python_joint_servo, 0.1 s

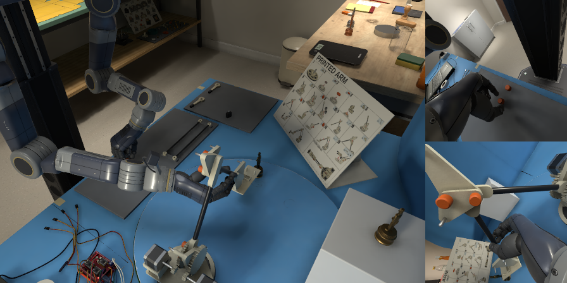R joints 7 19 -18 73 60 -21 51, 650 -41 207, 46 89 2, 83 -43 -35, 5, tips 15 35 124, 21 56 125, 4 55 126, -12 50 122, -28 52 109. L joints 41 -11 -57 100 27 -105 -104, 232 19 32, 0 -1 -100, 57 82 -1, 12, tips 15 -27 124, 15 -66 125, 6 -43 75, -10 -40 66, -22 -39 59. Torso joints 622. Base. Camera 901 -576 816, -37 67 -65, 88 48 -1
right.servo_j([0.129, 0.333, -0.319, 1.273, 1.054, -0.365, 0.897])
right.gripper.move(0.005)
right.move_thumb(0.015, 0.035, 0.124)
right.move_index(0.021, 0.056, 0.125)
right.move_middle(0.004, 0.055, 0.126)
right.move_ring(-0.012, 0.050, 0.122)
right.move_little(-0.028, 0.052, 0.109)
left.servo_j([0.719, -0.193, -0.994, 1.742, 0.469, -1.827, -1.814])
left.gripper.move(0.012)
left.move_thumb(0.015, -0.027, 0.124)
left.move_index(0.015, -0.066, 0.125)
left.move_middle(0.006, -0.043, 0.075)
left.move_ring(-0.010, -0.040, 0.066)
left.move_little(-0.022, -0.039, 0.059)
torso.move(0.622)
base.move(0.000, 0.000, 0.000)

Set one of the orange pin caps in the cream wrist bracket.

right.servo_j([0.129, 0.332, -0.319, 1.273, 1.056, -0.365, 0.895])
right.gripper.move(0.000)
right.move_thumb(0.017, 0.051, 0.118)
right.move_index(0.020, 0.047, 0.122)
right.move_middle(0.005, 0.050, 0.123)
left.servo_j([0.715, -0.198, -0.983, 1.717, 0.463, -1.804, -1.832])
left.gripper.move(0.013)
left.move_thumb(0.016, -0.027, 0.125)
left.move_ring(-0.010, -0.041, 0.066)
